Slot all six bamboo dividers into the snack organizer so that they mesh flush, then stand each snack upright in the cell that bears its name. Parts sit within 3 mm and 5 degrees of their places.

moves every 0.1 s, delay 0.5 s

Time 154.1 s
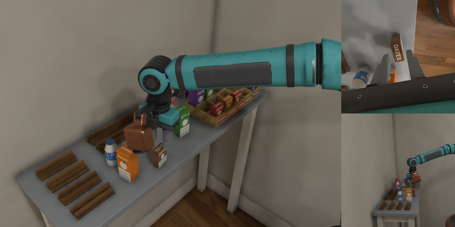C536 R490653422500600500586500448032

hold
R501500499500500500497
hold
R501499499500500500497
R501498500
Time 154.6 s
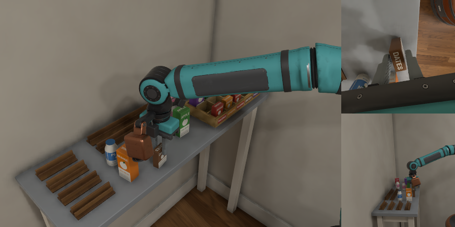C536 R490661423500600500584500446026

R501498500500500500497
hold
hold
R502484500500500500497
R504468502
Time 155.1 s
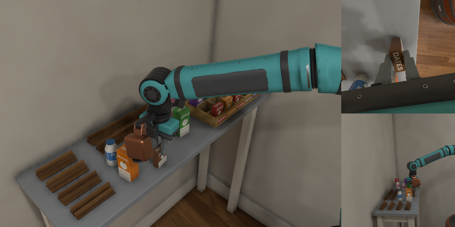C536 R490661423500600500584500446022

R509451507
R515445514500501500500
R522447523
R530454531500502500500
R537466539500502500500
R542476543500503500500
R544486546500503500500
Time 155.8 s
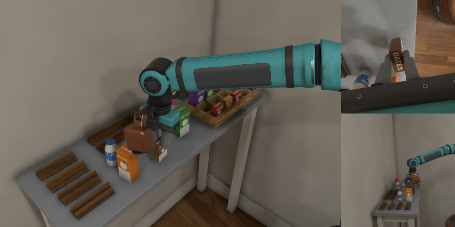C536 R491650424500600500584500446021

R545492547501503500500
R546496548501503499500
R546497548501503499500
R546497548
R546497548501503500500
